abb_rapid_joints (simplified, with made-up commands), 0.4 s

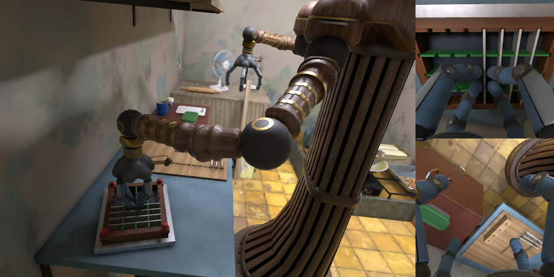R joints 97 83 -86 146 89 -98 -42, 372 -412 298, 0 0 -100, 0 100 0, 157, tips 0 -89 179, 89 0 179, 0 88 179, -88 0 179. L joints 75 72 -101 98 71 -82 7, 613 493 72, -1 0 -100, -94 33 1, 21, tips 0 20 179, 20 0 179, 0 -20 179, -20 0 178. Torso joints 458. Base. Camera 262 1150 665, 17 -89 -43, -97 -22 8
T_ROB_R: MoveAbsJ [97.5,82.8,-85.8,145.5,89.4,-98.2,-42.2], v10, fine, tool0;
T_ROB_R: g_MoveTo 157.4;
T_ROB_R: Set_thumb [0.0,-88.9,179.2];
T_ROB_R: Set_index [88.7,0.0,178.7];
T_ROB_R: Set_middle [0.0,88.1,178.8];
T_ROB_R: Set_ring [-88.1,0.0,178.8];
T_ROB_L: MoveAbsJ [74.7,72.1,-101.4,97.6,71.0,-81.9,7.0], v10, fine, tool0;
T_ROB_L: g_MoveTo 20.8;
T_ROB_L: Set_thumb [0.0,20.1,178.7];
T_ROB_L: Set_index [20.3,0.2,178.6];
T_ROB_L: Set_middle [0.2,-20.4,178.8];
T_ROB_L: Set_ring [-20.1,0.5,178.4];
Set_torso [457.5];
Set_base [0.0,0.0,0.0];

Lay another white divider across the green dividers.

T_ROB_R: g_MoveTo 157.5;
T_ROB_R: Set_thumb [0.0,-89.3,179.6];
T_ROB_R: Set_index [89.1,0.0,178.7];
T_ROB_R: Set_middle [0.0,88.4,178.7];
T_ROB_R: Set_ring [-88.4,0.0,178.7];
T_ROB_L: MoveAbsJ [73.8,74.2,-102.9,108.0,71.3,-83.4,2.3], v200, fine, tool0;
T_ROB_L: g_MoveTo 15.6;
T_ROB_L: Set_thumb [0.0,17.6,177.2];
T_ROB_L: Set_index [16.3,0.2,176.6];
T_ROB_L: Set_middle [0.2,-16.4,176.8];
T_ROB_L: Set_ring [-16.6,0.5,176.4];
Set_base [0.1,-0.1,0.0];
